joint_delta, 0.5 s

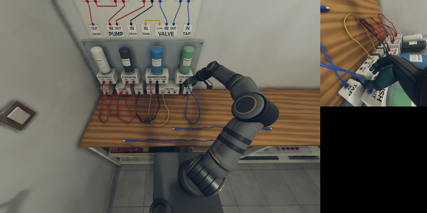R joints 48 41 50 80 4 50 -112, 596 -50 1035, 47 -17 -87, 8 99 -15, 27, tips 13 20 104, 20 59 105, 5 59 105. Torso joints 573. Base. Head 0 52. Camera 15 158 1539, 61 0 -79, 0 -100 0

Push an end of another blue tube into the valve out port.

R592375531653579480571499t500500500i500500500m500500500 B500500500
